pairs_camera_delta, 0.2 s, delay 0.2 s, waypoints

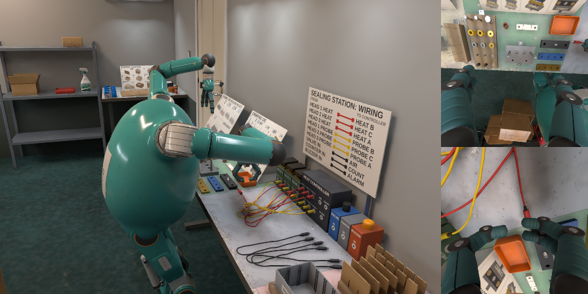R 120 158 1533, 3 94 33, -100 4 -3, 21, tips 0 -19 129, 12 18 130, -12 19 130. L -63 -205 1725, -1 94 34, 31 33 -89, 126, tips 0 75 145, 12 -74 147, -12 -74 147. Base. Camera 733, 1 -94 -34

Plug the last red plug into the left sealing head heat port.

R: position x=-18 y=+1 z=-3 rotation rx=-0.4 ry=-14.6 rz=-3.3 grip=+1 thumb thumb_x=+0 thumb_y=+0 thumb_z=+0 index index_x=+0 index_y=+0 index_z=+0 middle middle_x=+0 middle_y=+0 middle_z=+0 | L: position x=+0 y=+0 z=+0 rotation rx=+0.1 ry=+0.1 rz=-0.3 | base forward=+0 left=+0 turn_left=+0.0
